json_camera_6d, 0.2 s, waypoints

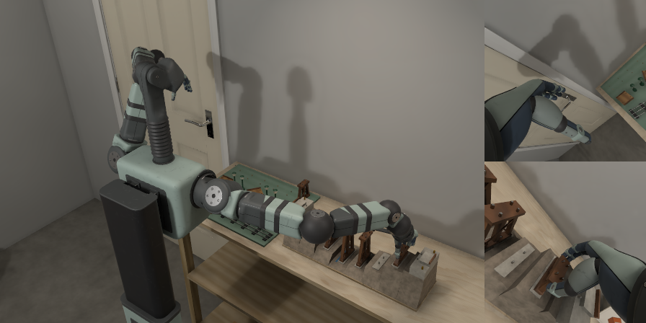R 514 284 1572, 6 85 53, 64 -44 63, 52, tips 12 7 104, 19 72 105, 5 72 105, -9 36 47. L -245 -273 1973, 6 85 52, -60 45 -66, 81, tips 13 10 103, 18 -89 104, 3 -89 105, -11 -90 102. Base. Camera 2092, -6 -85 -52
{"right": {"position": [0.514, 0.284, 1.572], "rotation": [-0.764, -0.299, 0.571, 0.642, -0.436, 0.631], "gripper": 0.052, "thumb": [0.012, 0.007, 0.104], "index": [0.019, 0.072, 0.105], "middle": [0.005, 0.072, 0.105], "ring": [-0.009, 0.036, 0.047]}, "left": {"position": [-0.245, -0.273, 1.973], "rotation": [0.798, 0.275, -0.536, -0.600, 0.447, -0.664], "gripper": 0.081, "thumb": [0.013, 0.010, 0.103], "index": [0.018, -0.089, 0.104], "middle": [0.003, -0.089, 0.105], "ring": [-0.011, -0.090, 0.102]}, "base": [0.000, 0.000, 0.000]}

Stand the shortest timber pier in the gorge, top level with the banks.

{"right": {"position": [0.515, 0.284, 1.572], "rotation": [-0.765, -0.297, 0.572, 0.642, -0.436, 0.631], "gripper": 0.055, "thumb": [0.012, 0.005, 0.104], "index": [0.020, 0.072, 0.105], "middle": [0.005, 0.073, 0.105], "ring": [-0.009, 0.037, 0.047]}, "left": {"position": [-0.244, -0.273, 1.973], "rotation": [0.798, 0.275, -0.536, -0.600, 0.447, -0.664], "gripper": 0.081, "thumb": [0.013, 0.010, 0.103], "index": [0.018, -0.089, 0.104], "middle": [0.003, -0.089, 0.105], "ring": [-0.011, -0.090, 0.102]}, "base": [0.000, 0.000, 0.000]}
